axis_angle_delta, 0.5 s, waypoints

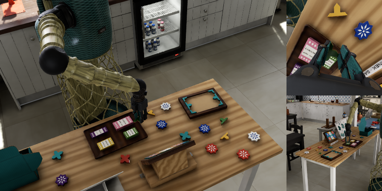R 621 -165 867, -1 -1 -100, 100 -2 -1, 33. Base. Camera 1426 -950 2134, -50 51 -70, 75 66 -6

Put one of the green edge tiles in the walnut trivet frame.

position: 7.2 18.8 0.1; rotation: 0.01 -0.04 -1.00 12.7; gripper: 2.1
